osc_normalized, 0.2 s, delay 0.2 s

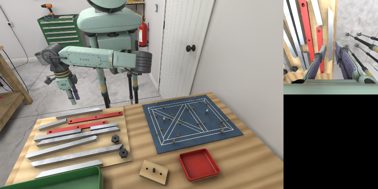R 476 -274 972, 1 0 -100, -100 5 -1, 27. Base. Camera 1090 -77 1428, -75 21 -63, 28 96 -2

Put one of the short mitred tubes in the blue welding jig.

[-0.001, 0.001, -0.171, 0.000, 0.000, 0.000, 0.56, 0.000, 0.000, 0.000]
